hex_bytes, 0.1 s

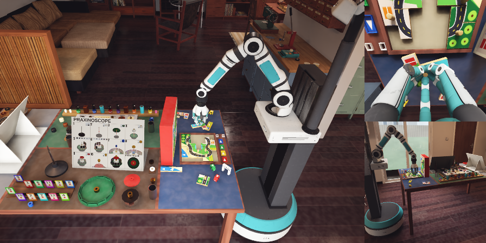R 141 1015 1327, 0 100 0, -58 0 82, 6, tips 0 -11 147, 11 -4 146, 7 9 147, -6 9 147, -10 -4 146. Base. Camera 1880, 1 60 80, 100 -2 0

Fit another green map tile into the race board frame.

8D37667FE80980357FFFF800800800800800800800800800800800800800800800800800800
